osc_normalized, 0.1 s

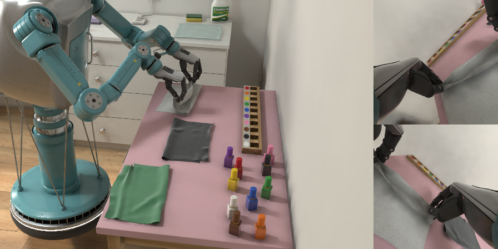R 559 -79 812, 23 -1 -97, 97 -6 23, 0, tips 18 41 122, 21 53 125, 4 44 124. L 589 108 807, 23 -1 -97, -97 5 -23, 0, tips 15 -35 125, 21 -50 125, 4 -49 125. Base. Camera 761 -1538 1560, -10 86 -51, 99 13 3

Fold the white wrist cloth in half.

[-0.032, 0.004, -0.026, -0.004, -0.031, 0.002, 1.00, 0.000, 0.000, 0.000, 0.000, 0.000, 0.000, 0.000, 0.000, 0.000, -0.022, 0.000, -0.017, -0.005, -0.031, -0.004, 0.99, 0.000, 0.000, 0.000, 0.000, 0.000, 0.000, 0.000, 0.000, 0.000, 0.000, 0.000, 0.000]
